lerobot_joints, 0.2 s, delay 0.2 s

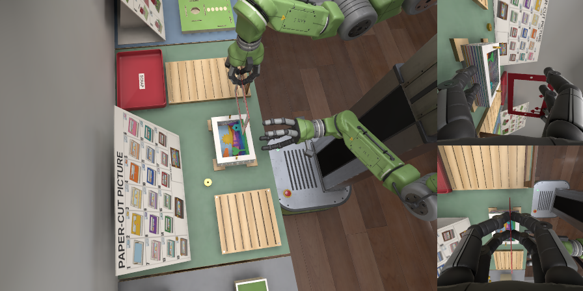R joints -11 -26 86 54 116 153 -54, 457 -125 229, 0 0 -100, -100 -1 0, 0, tips 19 -5 145, 18 6 146, -18 6 146, -18 -5 146. L joints -72 -28 7 93 67 84 82, 385 32 113, 99 0 -12, 12 0 99, 114, tips 18 66 147, 18 -64 147, -18 -65 147, -18 65 147. Torso joints 803. Base. Camera 621 343 941, -9 -34 -94, -99 13 5
{"right_j1.pos": -10.9, "right_j2.pos": -25.8, "right_j3.pos": 86.1, "right_j4.pos": 54.4, "right_j5.pos": 115.7, "right_j6.pos": 152.8, "right_j7.pos": -53.7, "right_grip.pos": 0, "right_thumb_x.pos": 18.8, "right_thumb_y.pos": -4.8, "right_thumb_z.pos": 145.0, "right_index_x.pos": 18.4, "right_index_y.pos": 6.1, "right_index_z.pos": 145.7, "right_middle_x.pos": -18.4, "right_middle_y.pos": 6.3, "right_middle_z.pos": 145.7, "right_ring_x.pos": -18.4, "right_ring_y.pos": -4.7, "right_ring_z.pos": 146.0, "left_j1.pos": -71.9, "left_j2.pos": -27.9, "left_j3.pos": 7.4, "left_j4.pos": 92.6, "left_j5.pos": 66.7, "left_j6.pos": 84.1, "left_j7.pos": 82.3, "left_grip.pos": 91, "left_thumb_x.pos": 18.3, "left_thumb_y.pos": 66.1, "left_thumb_z.pos": 147.0, "left_index_x.pos": 18.4, "left_index_y.pos": -64.4, "left_index_z.pos": 146.9, "left_middle_x.pos": -18.4, "left_middle_y.pos": -64.8, "left_middle_z.pos": 147.1, "left_ring_x.pos": -18.4, "left_ring_y.pos": 64.8, "left_ring_z.pos": 147.1, "t1.pos": 803.3, "forward.pos": 0.0, "left.pos": 0.0, "turn_left.pos": 0.0}

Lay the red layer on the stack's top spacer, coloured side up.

{"right_j1.pos": -11.0, "right_j2.pos": -25.7, "right_j3.pos": 86.1, "right_j4.pos": 54.4, "right_j5.pos": 115.9, "right_j6.pos": 153.1, "right_j7.pos": -53.7, "right_grip.pos": 0, "right_thumb_x.pos": 18.8, "right_thumb_y.pos": 22.7, "right_thumb_z.pos": 125.4, "right_index_x.pos": 18.4, "right_index_y.pos": -35.8, "right_index_z.pos": 112.8, "right_middle_x.pos": -18.4, "right_middle_y.pos": -35.4, "right_middle_z.pos": 112.3, "right_ring_x.pos": -18.4, "right_ring_y.pos": 37.3, "right_ring_z.pos": 113.0, "left_j1.pos": -70.6, "left_j2.pos": -25.3, "left_j3.pos": 7.8, "left_j4.pos": 91.2, "left_j5.pos": 62.8, "left_j6.pos": 83.9, "left_j7.pos": 82.1, "left_grip.pos": 100, "left_thumb_x.pos": 18.3, "left_thumb_y.pos": 83.4, "left_thumb_z.pos": 141.7, "left_index_x.pos": 18.4, "left_index_y.pos": -82.4, "left_index_z.pos": 141.9, "left_middle_x.pos": -18.4, "left_middle_y.pos": -82.8, "left_middle_z.pos": 142.1, "left_ring_x.pos": -18.4, "left_ring_y.pos": 82.8, "left_ring_z.pos": 142.1, "t1.pos": 803.3, "forward.pos": 0.1, "left.pos": 0.0, "turn_left.pos": 0.0}
